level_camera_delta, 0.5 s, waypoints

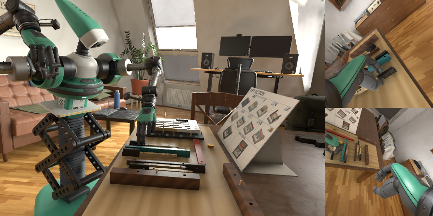R -356 50 673, 1 100 0, 84 -1 -55, 21, tips 15 29 125, 24 65 126, 7 65 126, -10 40 66, -21 39 60. L -68 309 838, 0 100 -6, 3 6 100, 17, tips 15 -31 124, 24 -63 125, 7 -63 125, -10 -40 66, -22 -39 60. Base. Camera 352, 1 20 98, 100 -5 0

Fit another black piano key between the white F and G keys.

R500500500500501500501t500500500i500500500r500500499l499500500 L500504500499499499489t500494500i500505500m500505500r500500499l500500500 B500499500
